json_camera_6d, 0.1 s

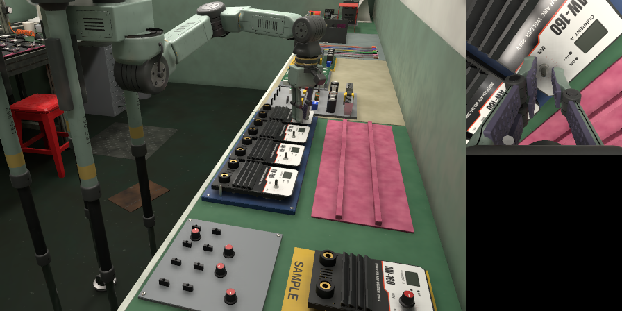R 205 -123 1155, 0 89 45, 91 -18 36, 17. Base. Camera 1264, 0 -89 -45
{"arm": {"position": [0.205, -0.123, 1.155], "rotation": [-0.405, -0.414, 0.815, 0.914, -0.181, 0.363], "gripper": 0.017}, "base": [0.000, 0.000, 0.000]}

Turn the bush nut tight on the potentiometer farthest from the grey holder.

{"arm": {"position": [0.207, -0.124, 1.157], "rotation": [-0.808, -0.262, 0.528, 0.589, -0.367, 0.720], "gripper": 0.017}, "base": [0.000, 0.000, 0.000]}
